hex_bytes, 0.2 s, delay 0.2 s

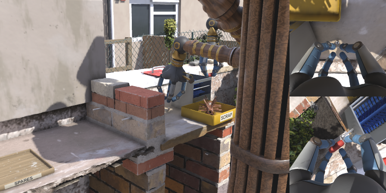R 374 330 1764, -6 99 -15, -79 4 61, 26, tips 0 -26 179, 43 0 178, 0 20 178, -41 -1 178. L 120 407 1523, -19 96 20, -6 19 -98, 25, tips 0 22 179, 23 0 179, 0 -23 179, -22 0 179. Base. Camera 488, 0 25 97, 100 1 0

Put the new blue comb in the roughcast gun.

7FB7FE7FE74E9456D1A828007B77FD8528008008008638077AD7FC800800800800800800800DE5800800800800800800800800800800800800800800800
